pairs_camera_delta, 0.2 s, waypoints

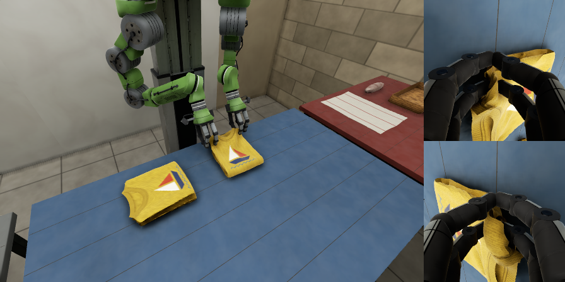R -8 10 814, 27 94 22, -47 -8 88, 0, tips 18 -3 147, 18 6 147, -18 8 147, -18 -11 148. L 137 -51 886, 27 94 22, 47 7 -88, 0, tips 18 3 146, 18 -6 148, -18 -9 148, -18 8 148. Base. Camera 612, 2 -74 -67

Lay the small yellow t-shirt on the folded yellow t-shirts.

R: position x=+0 y=-2 z=-1 rotation rx=-0.1 ry=+0.0 rz=+0.1 thumb thumb_x=+0 thumb_y=+29 thumb_z=-19 index index_x=+0 index_y=-43 index_z=-33 middle middle_x=+0 middle_y=-42 middle_z=-31 ring ring_x=+0 ring_y=+46 ring_z=-33 | L: position x=+0 y=-1 z=-1 rotation rx=+0.0 ry=+0.0 rz=-0.1 thumb thumb_x=+0 thumb_y=-28 thumb_z=-20 index index_x=+0 index_y=+43 index_z=-33 middle middle_x=+0 middle_y=+44 middle_z=-33 ring ring_x=+0 ring_y=-46 ring_z=-35 | base forward=+0 left=+0 turn_left=+0.0
